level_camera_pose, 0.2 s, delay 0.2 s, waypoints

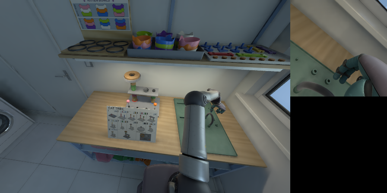R 617 689 533, -1 100 -1, 100 0 -8, 36, tips 15 21 124, 24 72 125, 6 72 125, -10 40 66, -22 39 59. Base. Camera 864, 0 69 73, 100 0 0
R654672383499600499600500492036t500500500i500500500m500500500r500500500l500500500 B500500500

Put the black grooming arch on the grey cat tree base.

R656675383500600500600500492036t501500499i500501500
